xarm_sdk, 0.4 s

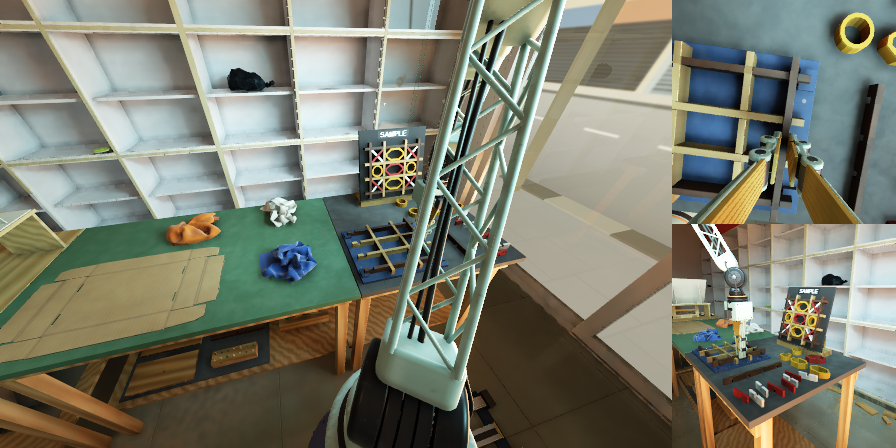R 243 -618 51, 0 -1 -100, -56 -83 1, 11. Base. Camera 37 145 651, 52 -60 -61, -75 -66 0
arm.set_servo_cartesian([243.2, -618.0, 50.6, 179.5, -0.5, -34.2])
arm.set_gripper_position(51)
base.move(0.0, 0.0, 0.0)

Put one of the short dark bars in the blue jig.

arm.set_servo_cartesian([243.9, -618.8, 40.6, 179.7, -0.1, -34.3])
arm.set_gripper_position(0)
base.move(0.1, -0.1, 0.0)
